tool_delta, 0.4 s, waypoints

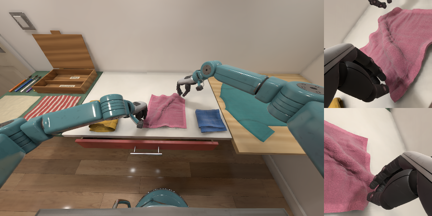R 122 443 482, 0 100 0, -78 0 63, 6, tips 15 36 124, 21 58 125, 4 58 125. L -98 447 307, 0 100 0, -35 0 -94, 7, tips 15 -36 124, 21 -58 125, 4 -58 125. Base. Head 0 50. Camera 624, 0 77 64, 100 0 0

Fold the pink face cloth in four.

R564405469501500523502t500500500i500501500m500501500 L442390476499500489501t500500500i500500500m500500500 B500500500
